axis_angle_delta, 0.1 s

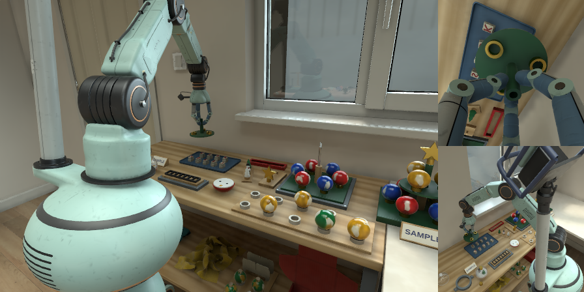R 534 191 178, 0 1 -100, 99 -14 0, 10, tips 0 -12 146, 14 6 146, -10 6 146. Base. Camera -394 -515 450, 79 52 -32, 54 -84 -4

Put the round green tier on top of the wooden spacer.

position: -0.5 -4.9 1.2; rotation: -0.40 -0.05 0.91 1.1; gripper: 0.0; thumb: 0.0 1.1 -0.6; index: -1.7 -0.9 -0.9; middle: 1.4 -0.7 -0.8
base: 0.0 0.0 0.0
